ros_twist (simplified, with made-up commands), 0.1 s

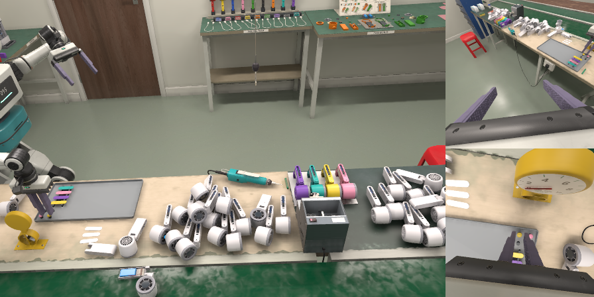R 491 -519 791, 0 0 -100, -100 -3 0, 22. L 492 111 1045, 60 -38 -71, -54 -84 0, 128. Base. Camera 1259 -1398 1752, -6 79 -61, 100 3 -6

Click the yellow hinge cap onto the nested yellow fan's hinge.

right_twist: {linear: {x: 0.000, y: 0.000, z: -0.041}, angular: {x: 0.00, y: 0.00, z: 0.00}}
right_gripper: {position: 0.022}
left_twist: {linear: {x: 0.000, y: 0.000, z: 0.000}, angular: {x: 0.00, y: 0.00, z: 0.00}}
left_gripper: {position: 0.128}
cmd_vel: {linear: {x: 0.000, y: 0.000}, angular: {z: 0.00}}
